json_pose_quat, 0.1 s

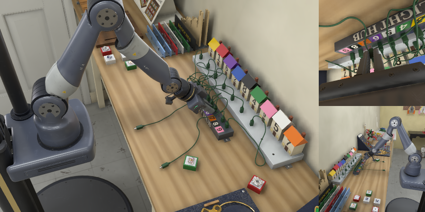R 605 -87 921, 69 -11 -72, 17 99 1, 11. Base. Camera 117 -913 1848, 24 68 -70, 94 -33 0
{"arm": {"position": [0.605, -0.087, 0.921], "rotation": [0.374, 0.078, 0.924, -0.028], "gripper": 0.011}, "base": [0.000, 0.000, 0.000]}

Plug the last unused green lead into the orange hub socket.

{"arm": {"position": [0.607, -0.088, 0.911], "gripper": 0.000}}
